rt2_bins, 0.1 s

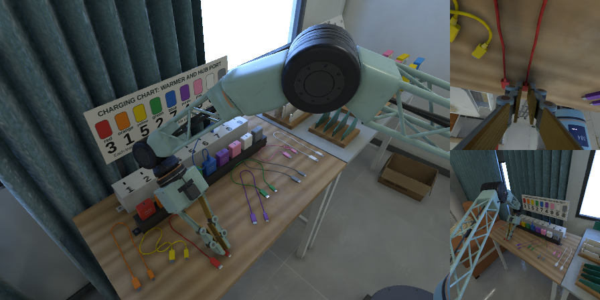R 668 467 27, -69 -7 -72, 10 -99 0, 12. Camera 370 715 744, 55 -51 -66, -69 -72 -2

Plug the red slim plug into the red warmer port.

0 128 128 130 128 127 128 254
